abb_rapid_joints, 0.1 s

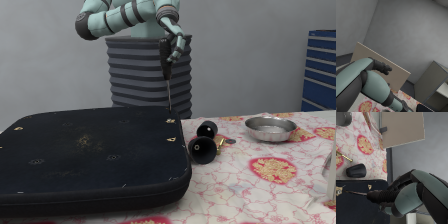R joints 16 46 -9 105 41 -106 54, 465 -456 255, -11 -48 -87, 97 -23 1, 26, tips 14 20 104, 18 58 105, 3 59 105. L joints 65 50 -35 86 -91 50 -137, 575 72 576, -12 -95 -30, -99 12 2, 81, tips 13 10 103, 18 -89 104, 3 -89 105. Torso joints 374. Camera 984 -1083 354, -61 73 -29, 77 63 -4
T_ROB_R: MoveAbsJ [16.3,45.6,-9.1,104.9,41.0,-106.1,53.6], vmax, fine, tool0;
T_ROB_R: g_MoveTo 26.0;
T_ROB_R: Set_thumb [14.3,19.7,104.3];
T_ROB_R: Set_index [17.7,58.1,104.9];
T_ROB_R: Set_middle [3.4,58.5,105.1];
T_ROB_L: MoveAbsJ [65.1,50.1,-35.2,85.9,-90.6,49.7,-137.5], vmax, fine, tool0;
T_ROB_L: g_MoveTo 80.6;
T_ROB_L: Set_thumb [12.7,10.3,103.3];
T_ROB_L: Set_index [17.8,-89.0,104.3];
T_ROB_L: Set_middle [3.4,-89.5,105.3];
Set_torso [373.9];

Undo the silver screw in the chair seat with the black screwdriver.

T_ROB_R: MoveAbsJ [26.0,30.4,-3.7,92.6,33.3,-131.9,75.9], vmax, fine, tool0;
T_ROB_R: g_MoveTo 11.5;
T_ROB_R: Set_thumb [16.4,43.9,96.2];
T_ROB_R: Set_index [16.9,42.6,100.0];
T_ROB_R: Set_middle [3.8,50.2,102.5];
T_ROB_L: MoveAbsJ [65.1,50.2,-35.1,86.0,-90.6,49.7,-137.4], vmax, fine, tool0;
